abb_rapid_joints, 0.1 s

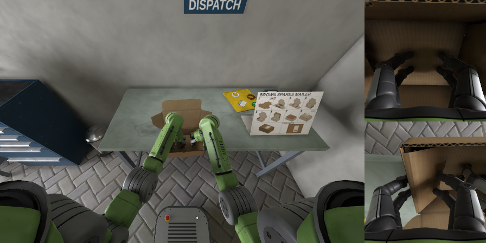R joints -11 -26 75 58 39 -114 -46, 512 -108 58, 24 7 -97, -10 99 5, 48, tips 18 -33 146, 18 31 146, -18 24 145, -18 -33 146. L joints -20 -6 65 40 43 -123 -23, 505 37 18, 1 0 -100, -7 100 -1, 50, tips 19 34 147, 18 -31 147, -18 -33 146, -18 34 146. Torso joints 742. Base. Head 0 50. Camera 105 -3 734, 64 0 -76, 0 -100 0
T_ROB_R: MoveAbsJ [-11.1,-25.8,75.4,57.5,38.8,-113.5,-46.4], vmax, fine, tool0;
T_ROB_R: g_MoveTo 47.9;
T_ROB_R: Set_thumb [18.2,-33.1,146.1];
T_ROB_R: Set_index [18.4,30.8,145.8];
T_ROB_R: Set_middle [-18.4,24.0,144.7];
T_ROB_R: Set_ring [-18.4,-33.2,146.3];
T_ROB_L: MoveAbsJ [-20.4,-5.6,64.5,40.3,42.7,-122.6,-23.2], vmax, fine, tool0;
T_ROB_L: g_MoveTo 49.6;
T_ROB_L: Set_thumb [18.5,34.1,146.9];
T_ROB_L: Set_index [18.4,-31.5,146.5];
T_ROB_L: Set_middle [-18.4,-33.1,146.3];
T_ROB_L: Set_ring [-18.4,34.0,146.2];
Set_torso [741.6];
Set_base [0.0,0.0,0.0];
Set_head [0.0,50.0];

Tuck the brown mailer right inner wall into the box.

T_ROB_R: MoveAbsJ [-11.1,-25.3,75.2,57.0,39.0,-113.5,-46.4], vmax, fine, tool0;
T_ROB_R: g_MoveTo 29.1;
T_ROB_R: Set_thumb [18.2,-24.7,144.1];
T_ROB_R: Set_index [18.4,20.2,143.8];
T_ROB_R: Set_middle [-18.4,19.1,143.6];
T_ROB_R: Set_ring [-18.4,-19.7,143.2];
T_ROB_L: MoveAbsJ [-20.2,-6.0,62.5,40.9,41.2,-120.3,-24.7], vmax, fine, tool0;
T_ROB_L: g_MoveTo 35.1;
T_ROB_L: Set_thumb [18.0,29.6,146.9];
T_ROB_L: Set_index [18.4,-28.0,147.6];
T_ROB_L: Set_middle [-18.4,-33.5,146.6];
T_ROB_L: Set_ring [-18.4,39.2,147.3];
Set_torso [740.4];
Set_base [-0.1,0.1,0.0];
